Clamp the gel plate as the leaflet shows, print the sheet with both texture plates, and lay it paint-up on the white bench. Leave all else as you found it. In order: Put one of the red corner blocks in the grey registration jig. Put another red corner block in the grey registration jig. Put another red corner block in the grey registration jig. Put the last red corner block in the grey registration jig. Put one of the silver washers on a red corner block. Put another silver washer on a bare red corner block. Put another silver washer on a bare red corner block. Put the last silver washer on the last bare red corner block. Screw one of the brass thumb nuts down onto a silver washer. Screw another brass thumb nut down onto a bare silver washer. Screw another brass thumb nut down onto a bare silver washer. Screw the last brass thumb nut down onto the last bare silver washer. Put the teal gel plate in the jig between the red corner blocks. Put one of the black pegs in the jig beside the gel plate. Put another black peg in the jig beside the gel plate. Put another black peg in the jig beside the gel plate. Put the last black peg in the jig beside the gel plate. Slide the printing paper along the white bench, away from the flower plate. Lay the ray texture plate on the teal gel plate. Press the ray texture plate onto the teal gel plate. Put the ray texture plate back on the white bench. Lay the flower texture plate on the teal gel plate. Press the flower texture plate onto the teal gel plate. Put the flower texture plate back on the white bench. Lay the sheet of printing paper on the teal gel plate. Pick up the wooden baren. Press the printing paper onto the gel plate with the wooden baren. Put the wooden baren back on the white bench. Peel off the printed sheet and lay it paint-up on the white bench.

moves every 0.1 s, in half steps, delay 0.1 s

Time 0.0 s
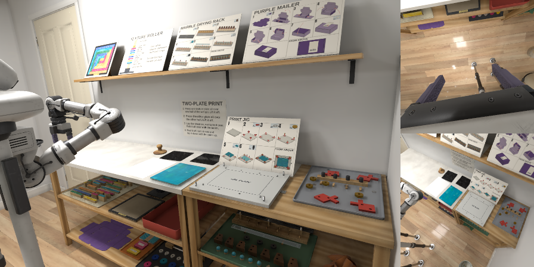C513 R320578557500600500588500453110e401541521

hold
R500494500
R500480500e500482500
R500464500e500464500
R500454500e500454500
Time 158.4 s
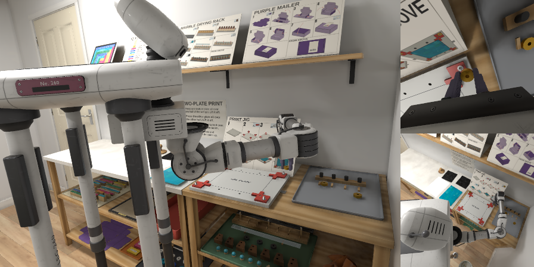C513 R593617532500600500580500440027e577558443

hold
hold
R500498500500500500500
hold
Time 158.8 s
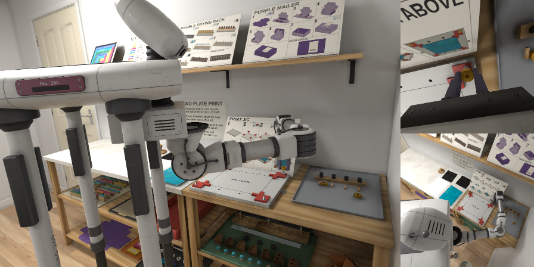C513 R593617533500600500583500444027e577558444

hold
R500500500
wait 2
R499502501
hold
R499508501
R500514500
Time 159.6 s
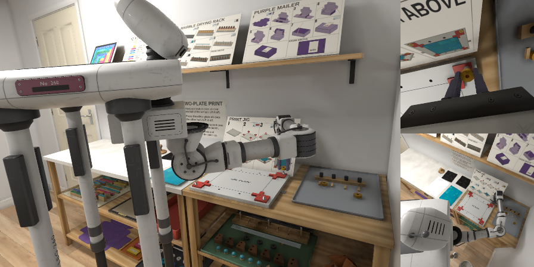C513 R592618533500600500583500444027e577559444

R500520500
R500520500
hold
hold
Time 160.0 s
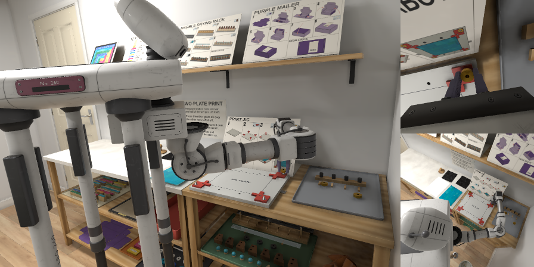C513 R592622533500600500583500444027e577560444

R499500499500498500500
hold
hold
R499500499500544500500
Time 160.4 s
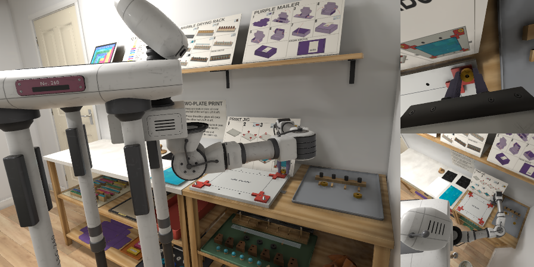C513 R592622533500600500583500445027e577560444

R499500499500588500500
R499500499500606500500
R499500499500608500500
R499500499500608500500
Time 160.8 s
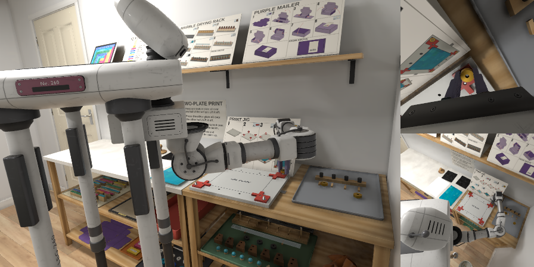C513 R592622534500600500538500407027e577559444

R499500499499608499500
R499500499499608499500
R499500499500608500500
R499500499500608500500e500500497
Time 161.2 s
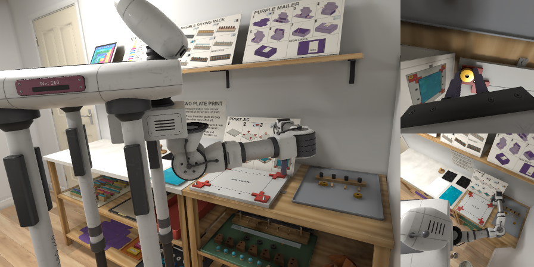C513 R592622534500600500461500408027e577558444

R499500499500608500500
R499500499500608500500
R499500499500608500500
R497500497500608500500
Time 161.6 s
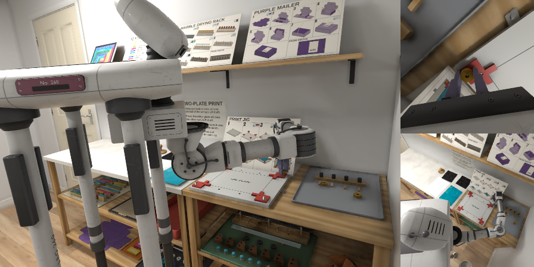C513 R593622534500600500407500463027e577558444

R497500497500608500500
R497500497500608500500
R497502497499608501500
R497502497499608501500
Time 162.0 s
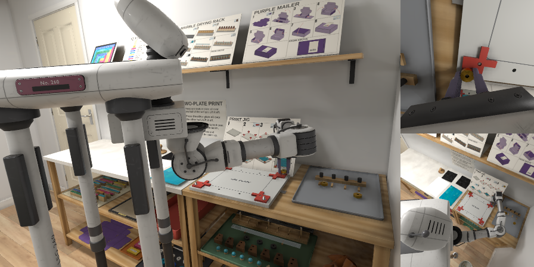C513 R593622534500600501412500548027e576557444

R497502497499608501500
R497502497499608501500e500500500
R497502497499608501500
R497502497499608501500
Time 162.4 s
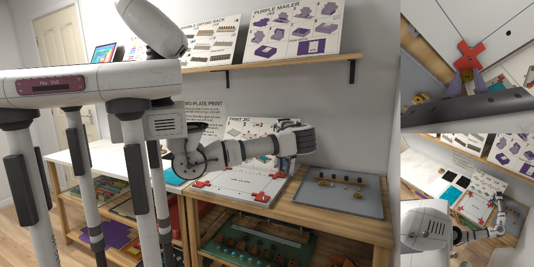C513 R593622534500600501472500596027e576556444

R496502498499608501500
R496502498499608501500
R496502498500608500500
R496502498500608500500
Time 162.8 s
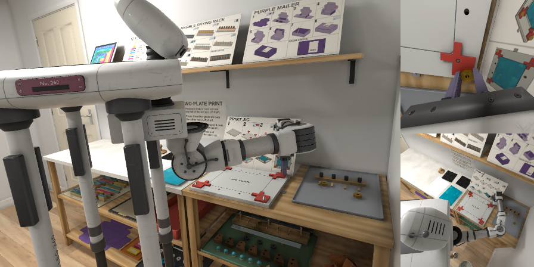C513 R593622534501600500549499587027e576554445

R496502498499608501500
R497502500499608501500
R497502500500602500511
R497502500500564500500
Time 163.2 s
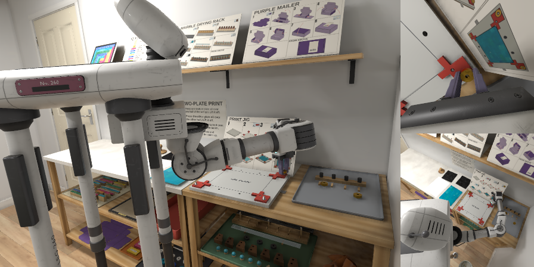C513 R593622533501600500593499537027e576552445

R497502500500524503500
hold
R497502500500502500500
hold
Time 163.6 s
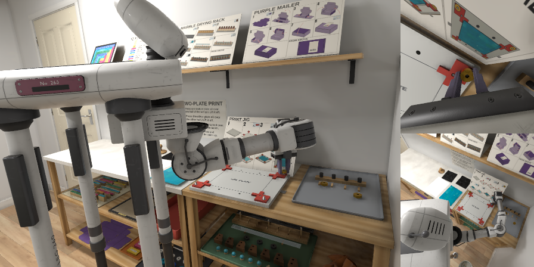C513 R593622533500600500598500518028e576552445

hold
hold
hold
hold
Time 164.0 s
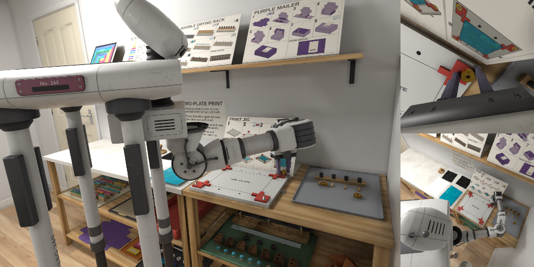C513 R592622533500600500598500518038e576552445

R500500500500456500500
R500500500500412500500
R501500499500394500500e503516500
R500500500500394500500
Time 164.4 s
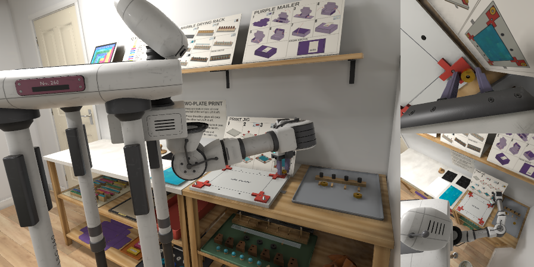C513 R592622533500600500571500571038e576553445

R500500500500394500500
R500500500500394500500
R500500500500394500500
R500500500500394500500
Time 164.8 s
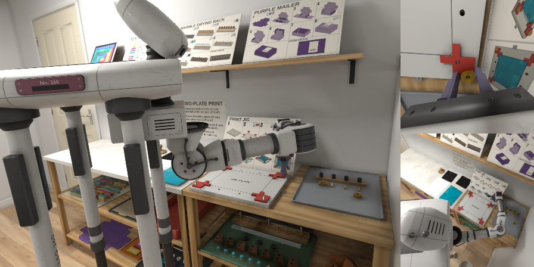C513 R592622533500600500500500600038e576555444

R500500500500394500500
R500500500500394500500
R500500500500394500500
R500500500500394500500
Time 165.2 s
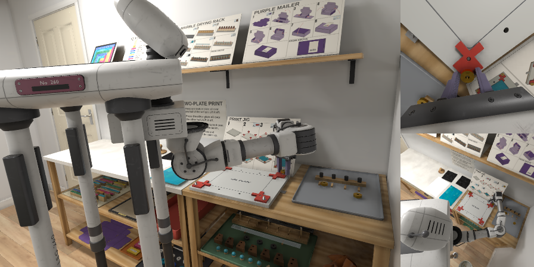C513 R592622533500600500437500577038e576556444

R500500500499394501500
R500500500500394500500
R500500500500394500500e501512501
R500500500500394500500
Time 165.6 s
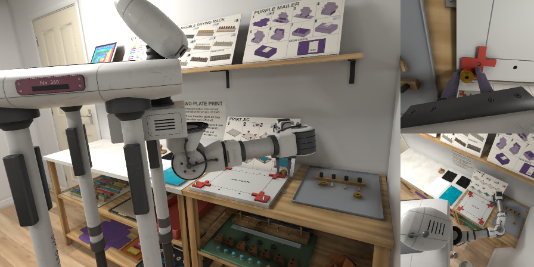C513 R592622533500600500400500500038e577558444

R499500501501394501500
R500500500500394500500
R501500499500394500500
R500500500500394500500
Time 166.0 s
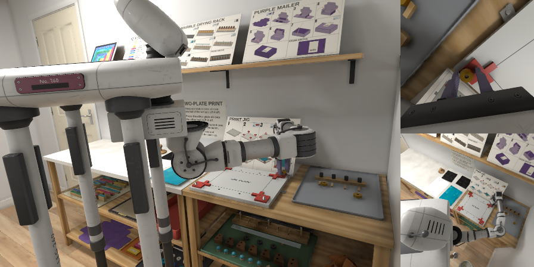C513 R592622533500600500423500437038e577559444

R500500500500394500500
R500500500500394500500
R500500500500394500500
R500500500500394500500
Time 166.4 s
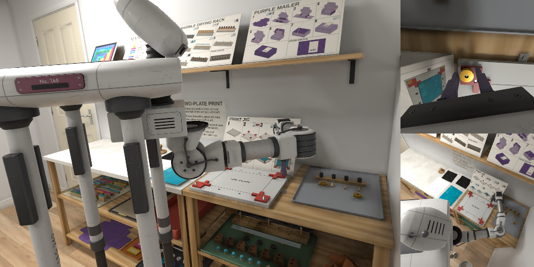C513 R592622533500600500490500401038e577559444

R500500500499394501500e500510503
R500500500499394501500
R500500500500394500500
R500500500500400500480
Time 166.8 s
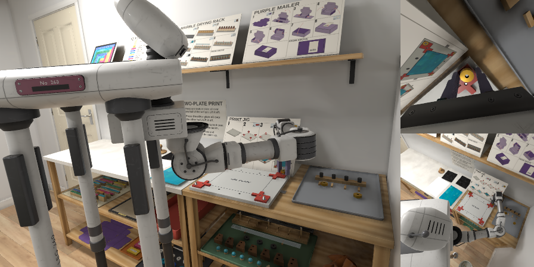C513 R592622533500600500563500423038e577560444

R500500500500436500500
hold
hold
hold
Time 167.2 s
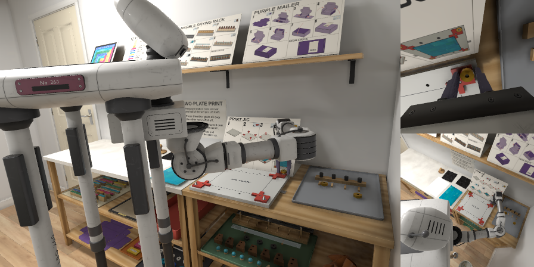C513 R592622533500600500582500443027e577560444

hold
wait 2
R500500500500544500500
R500500500500586500500
R500500500500604500500
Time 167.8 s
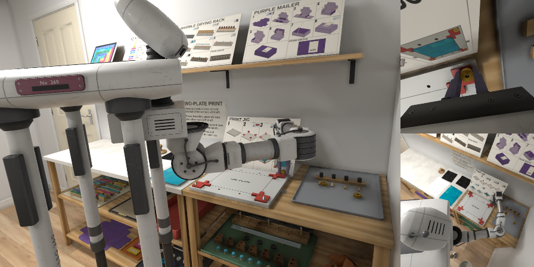C513 R592622533500600500568500427027e577560444

R500500500500606500500
R500500500500606500500
R500500500500606500500
R501500499500606500500
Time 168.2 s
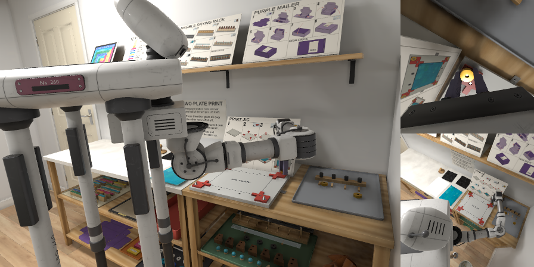C513 R592622534500600500497500400027e577559444

R500500497500606500500
R500500497499608499500
R500500497499608499500e500500500
R500500497500606500500
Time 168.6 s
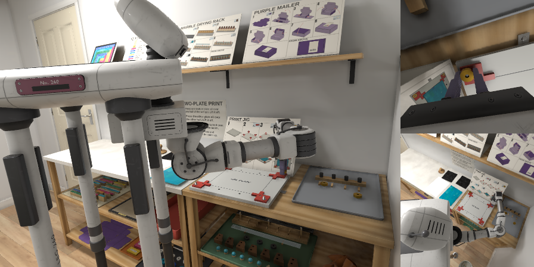C513 R592622534500600500421500439027e577559445

R500500497500606500500
R499500496500606500500
R499500496500606500500
R499500496499606501500
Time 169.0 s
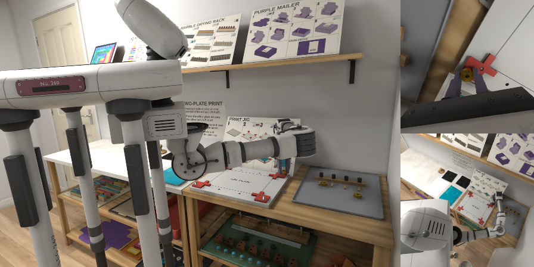C513 R593622534500600501401500513027e577558444

R497500497499606501500
R497500497499606501500
R496500496499606501500
R496500496499606501500
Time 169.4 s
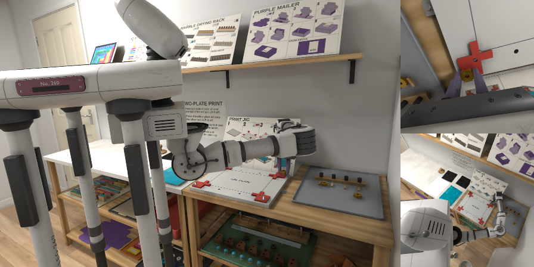C513 R593622534500600501431500573027e576556444

R496500496499606501500
R494500497499606501500e500498500
R496500498499606501500
R496500498499606501500
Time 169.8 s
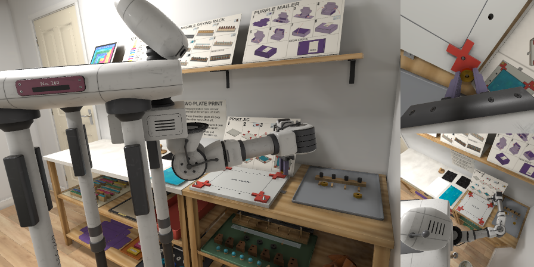C513 R593622534500600500503500600027e576555445

R496502498499606501500
R496502498500606500500
R496502498500606500500
R496502498500606500500
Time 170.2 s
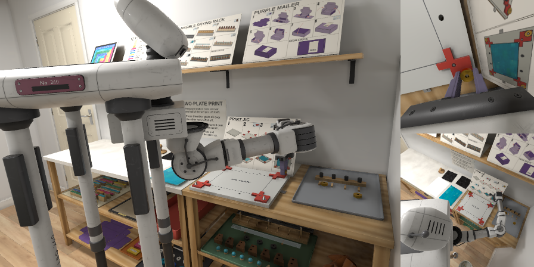C513 R593622533501600500579500561027e576553445

R497502500500600500511
R497502500500562500500
R497502500500522500500
R497502500500504500500
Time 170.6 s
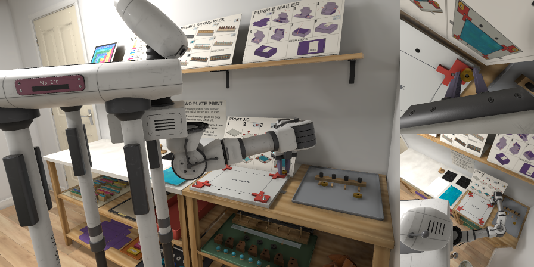C513 R593622533500600500598500518027e576552445

hold
R500500500
hold
hold
R500500500500456500500
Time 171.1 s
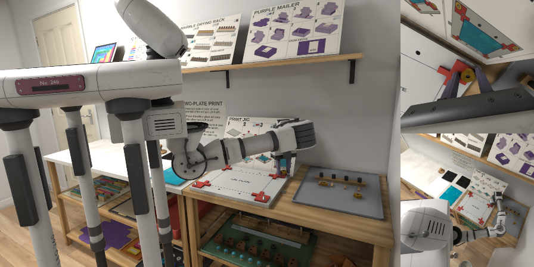C513 R592623533500600500598500518038e576552445

R500500500500412500500
R500500500500394500500e503518500
R500500500500394500500
R500500500500394500500
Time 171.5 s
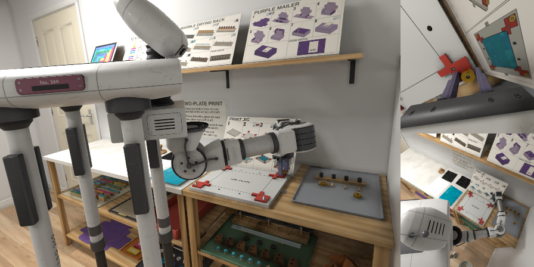C513 R592623533500600500556500583038e576555444

R500500500499394501500
R500500500499394501500
R500500500501394501500
R500500500501394501500
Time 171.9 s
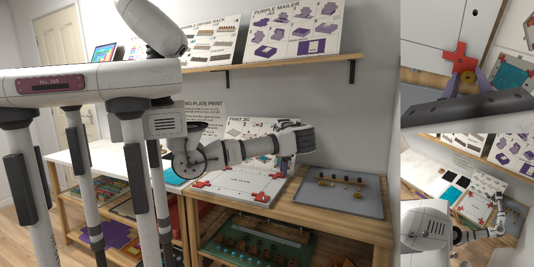C513 R592623533500600500490500600038e576556444

R500498500500394500500
R500500500500394500500
R500500500500394500500
R500500500500394500500
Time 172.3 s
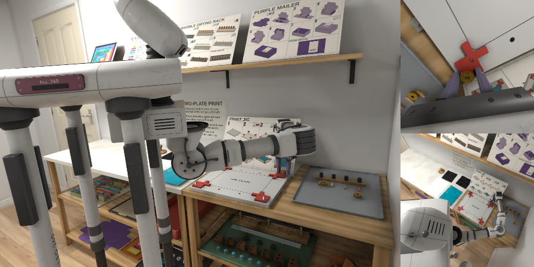C513 R592623533500600500417500556038e576557444

R500500500500394500500
R500500500501394501500
R500500500501394501500
R500500500500394500500e500510497
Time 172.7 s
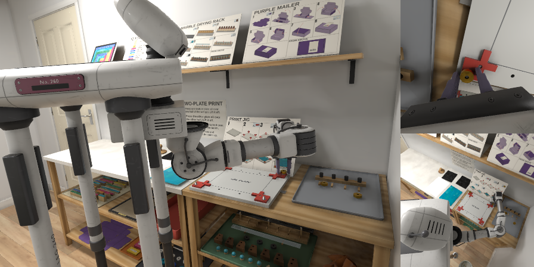C513 R592623533500600500400500490038e577558444

R500500500500394500500
R500500500500394500500
R500500500500394500500
R500500500500394500500
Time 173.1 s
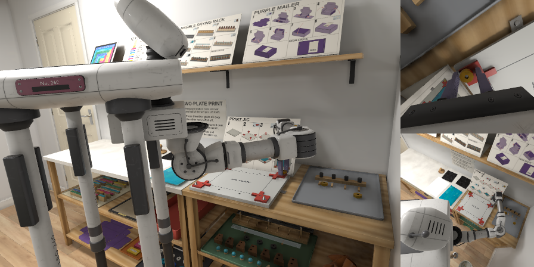C513 R592623533500600500436500423038e577559444

R500500500500394500500
R500500500500394500500
R500500500500400500480
R500500500500438500500
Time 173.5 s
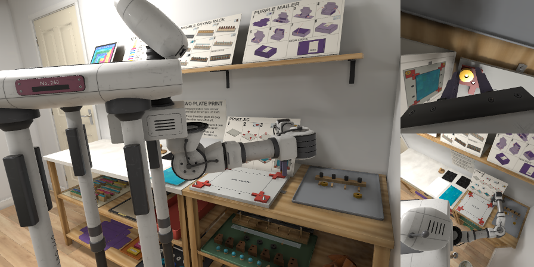C513 R592623533500600500508500400038e577559444

R500500500500478500500
hold
R501500499499500501500
hold
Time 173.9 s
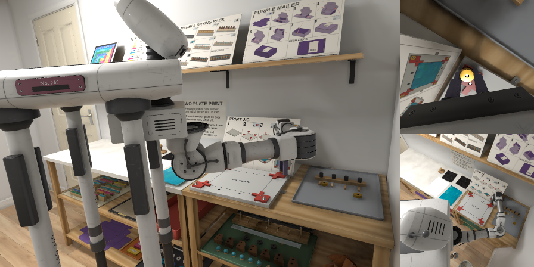C513 R592623534500600500518500402027e577560444

hold
hold
R501500499500544500500
R501500499500588500500
R501500499499606499500
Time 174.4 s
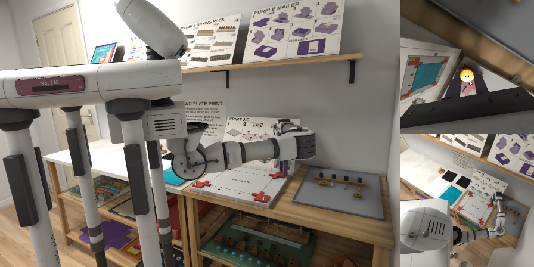C513 R592623534500600500488500401027e577559444

R501500499499608499500e500504500
R500500497500608500500
R500500497500608500500
R500500497500608500500
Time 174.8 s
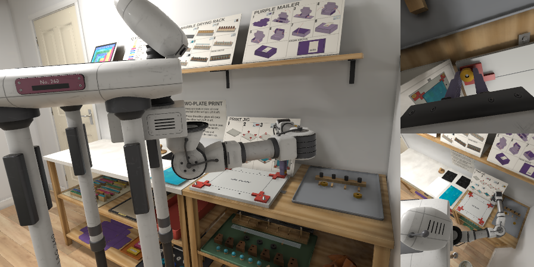C513 R592623534500600500421500438027e577560444

R500500497499608501500
R499500496499608501500
R499500496499608501500
R499500496499608501500
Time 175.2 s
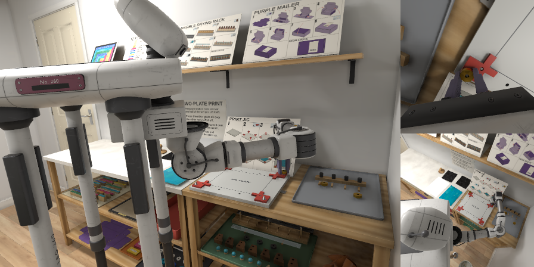C513 R593623534500600501400500502027e577559444

R497500494499608501500
R496500496499608501500
R496500496499608501500
R496500496499608501500
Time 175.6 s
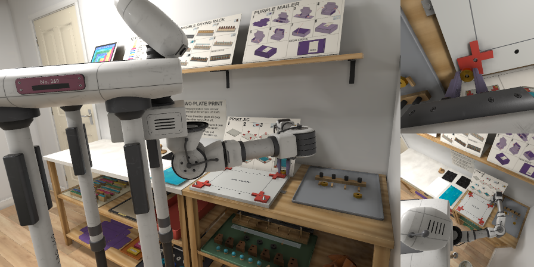C513 R593623534500600501438500579027e577557444

R496500496499608501500
R494500497499608501500
R494500497499608501500
R494500497500608500500
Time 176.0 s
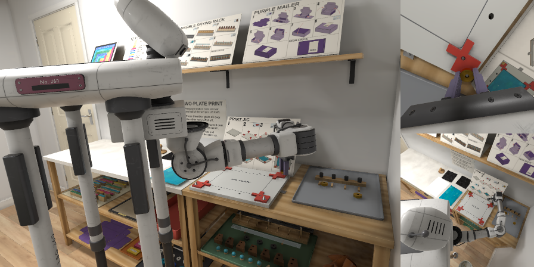C513 R593623534500600500503500600027e576556445

R496500498500608500500
R496498498499606501500
R494498500500606500500
R494498500500608500500
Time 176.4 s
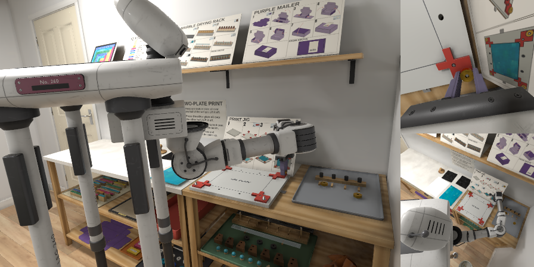C513 R593623533501600500579499562027e576554445

R496498501501600501511
R496498501501564501500
hold
R497498500500504500500
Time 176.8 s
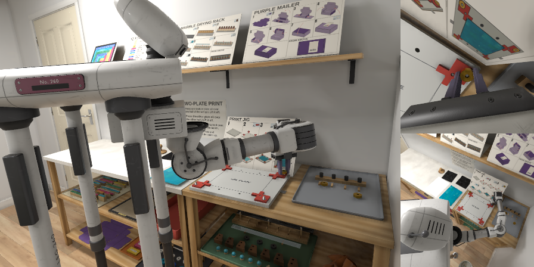C513 R593623533500600500598500519027e576553445

hold
hold
hold
hold
R499500501500458500500
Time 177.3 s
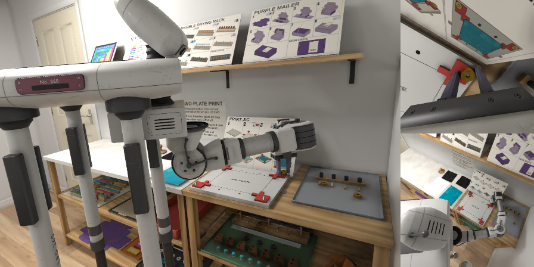C513 R592623533500600500598500518038e576553445

R499500501500414500500
R500500500500394500500
R501500499500394500500
R500500500499394501500
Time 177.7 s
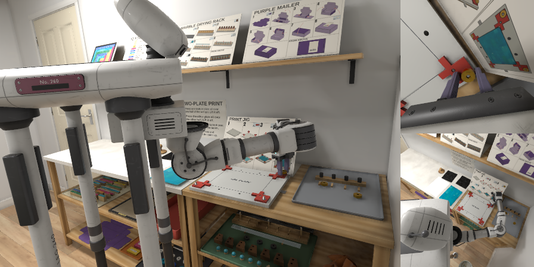C513 R592623533500600500564500577038e576554444

R500500500500394500500
R501500501500394500500e500512497
R500500500500394500500
R499500501500394500500
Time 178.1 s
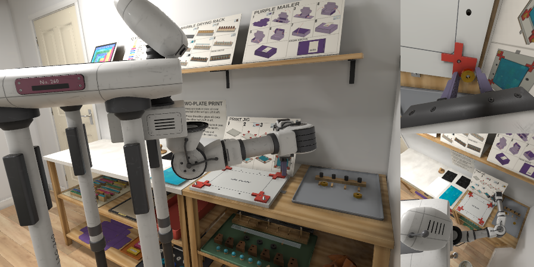C513 R592623533500600500500500600038e576556445

R500500500500394500500
R501502499500394500500
R500500500500394500500
R500500500500394500500
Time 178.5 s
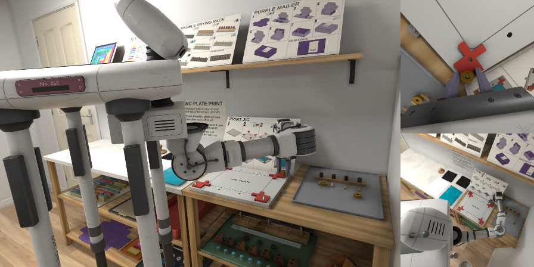C513 R592623533500600500423500564038e576557444

R500500500500394500500
R500500500500394500500
R500500500500394500500
R500500500499394501500
